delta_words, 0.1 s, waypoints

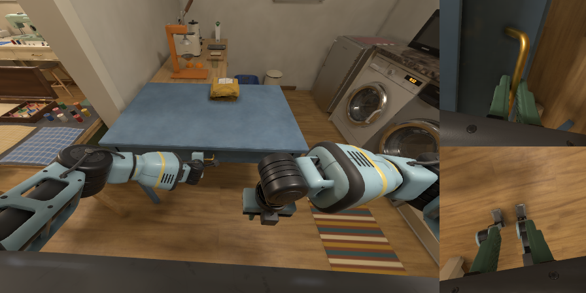R 112 447 139, 1 100 0, 100 -1 -6, 34. L -94 618 470, 4 62 78, -3 78 -62, 10. Base. Head 3 48. Camera 1333, 0 74 67, 100 0 0

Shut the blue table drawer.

R down 1 away 2 tipleft 1 L up 2 away 8 tipaway 0 close 1 B500500500 E501500
